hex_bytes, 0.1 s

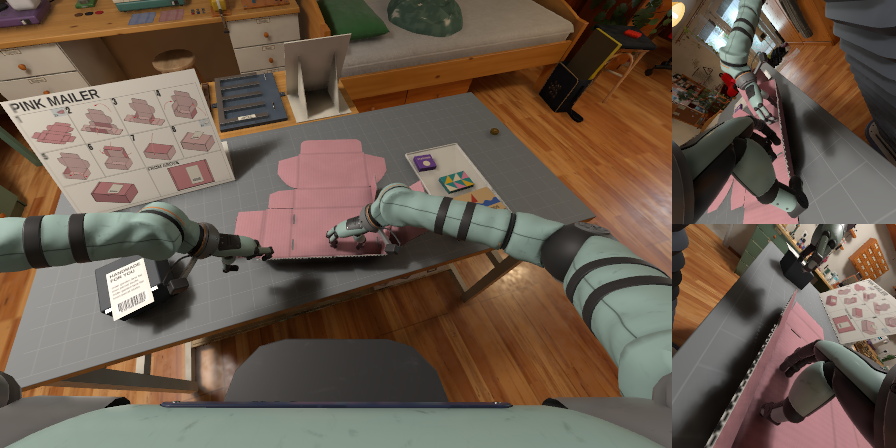R 28 612 333, 0 100 0, -99 0 14, 47, tips 12 9 104, 16 69 105, 3 69 105. L -182 538 246, 1 100 0, -94 1 -35, 32, tips 13 -9 91, 13 -70 91, 5 -37 62. Base. Head 0 55. Camera 627, 0 84 55, 100 0 0

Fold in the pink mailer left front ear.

80080080080080080066B80080080080080080080080080080981789180080080098C800800800800800800800800800800800800800800
